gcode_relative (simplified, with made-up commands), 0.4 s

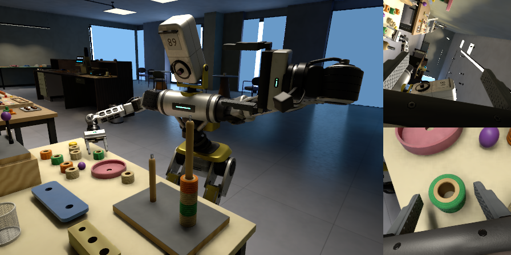R 186 -499 41, 39 66 -65, 86 -51 0, 78. L 480 343 499, -1 -100 2, 14 2 99, 110. Base. Camera 972 534 533, -83 -47 -28, -50 87 2

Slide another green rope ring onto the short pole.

T1 G91 G1 X6.2 Y10.1 Z-15.8
